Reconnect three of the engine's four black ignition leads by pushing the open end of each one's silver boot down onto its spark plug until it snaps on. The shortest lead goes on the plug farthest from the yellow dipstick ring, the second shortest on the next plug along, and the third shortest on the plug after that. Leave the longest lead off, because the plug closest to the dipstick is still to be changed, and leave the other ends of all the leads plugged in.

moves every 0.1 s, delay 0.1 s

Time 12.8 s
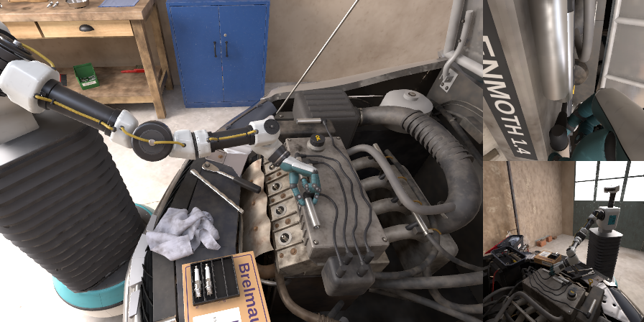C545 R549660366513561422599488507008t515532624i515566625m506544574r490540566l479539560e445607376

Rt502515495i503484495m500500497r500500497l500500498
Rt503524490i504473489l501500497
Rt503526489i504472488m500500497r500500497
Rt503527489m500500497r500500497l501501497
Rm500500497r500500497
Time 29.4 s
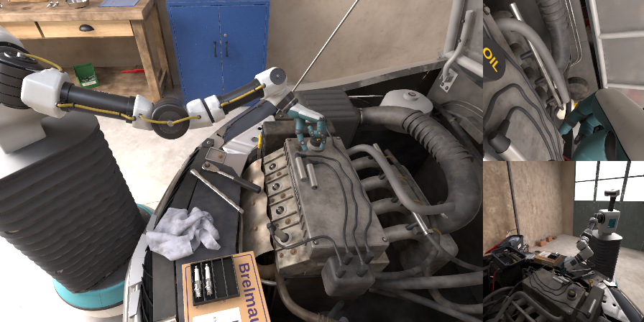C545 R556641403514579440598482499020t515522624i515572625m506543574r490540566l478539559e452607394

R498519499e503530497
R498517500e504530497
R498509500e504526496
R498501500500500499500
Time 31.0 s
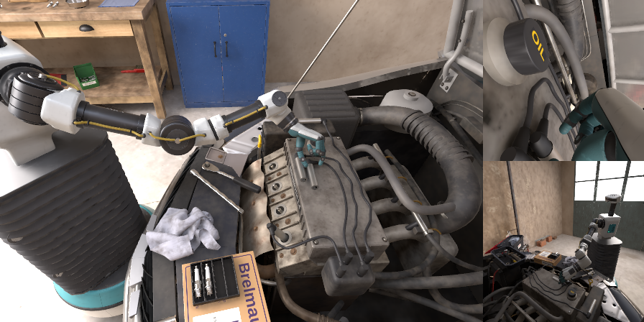C545 R559656401513579440598481496018t513524624i515572625m506543574r490540566l478539559e455618396

R506508499
R505506500t503497500
Rt503497501
Rt504498501
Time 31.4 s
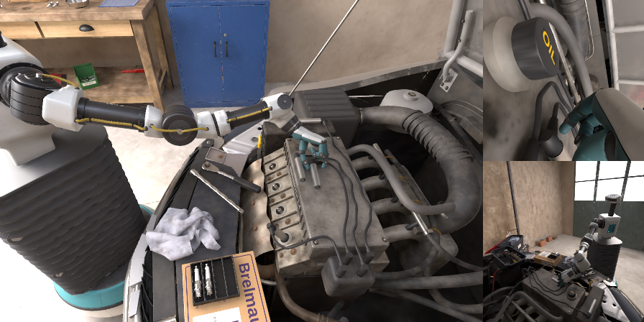C545 R562659401513579440598481496021t512521624i515572625m506543574r490540566l478539559e456612400

Rt506499501
R498502499
hold
Rt507500501
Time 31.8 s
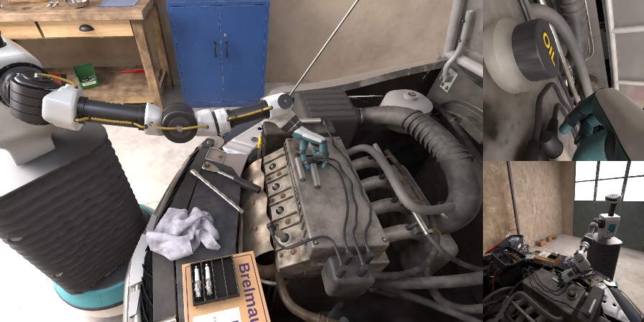C545 R562659401513579440598481496021t512521624i515572625m506543574r490540566l478539559e456611400

Rt508500501
R497502498t505505500i500496500
R495501497t504506500
R493501497t503506500i499496500
R493500496t503506500i500496500
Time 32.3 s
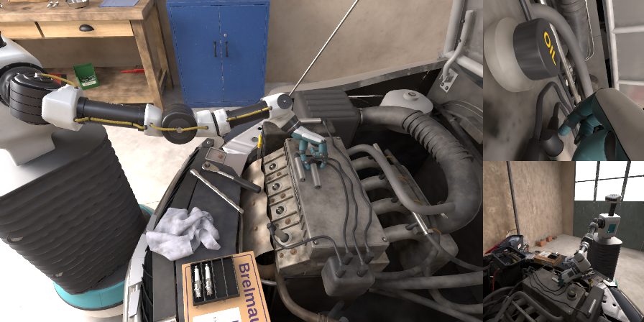C545 R561659401513579440598481496015t512526624i515568625m506543574r490540566l478539559e456614398

R493499497t503505500i500496500
R494499497t503504500i500495500
R495499498t502503500i500495500
Rt502499500i500499500
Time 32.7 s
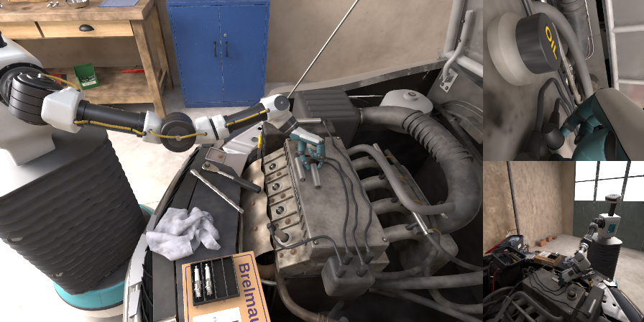C545 R559659401513579440598481497008t513531624i515565626m506543574r490540566l478539559e455618396

Rt503509497i502489496m500500499r500500498l501500499
Rt504520493i504478491m500500497r500500497l501501498
Rt505527489i505472488r500500497l501501497
Rt504527489i504474489m500500497r500500497
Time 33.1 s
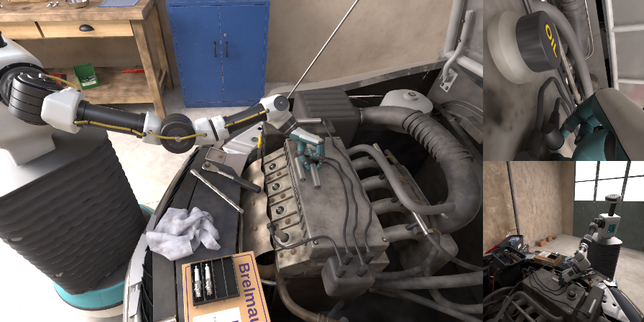C545 R559659400513579440598481496006t514532623i516562625m506543572r490540564l479540557e454618396

Rm500500497r500500497l500500498
Rm500500497r500500497l500500498
Rm500500497r500500497l500500498
hold
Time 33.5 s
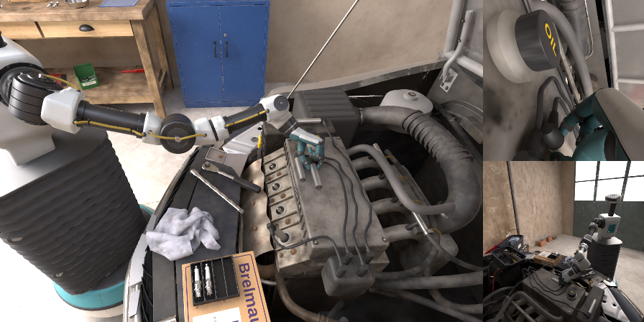C545 R559659400513579440598481496005t514533623i518563625m506543567r490540559l479540554e454618396

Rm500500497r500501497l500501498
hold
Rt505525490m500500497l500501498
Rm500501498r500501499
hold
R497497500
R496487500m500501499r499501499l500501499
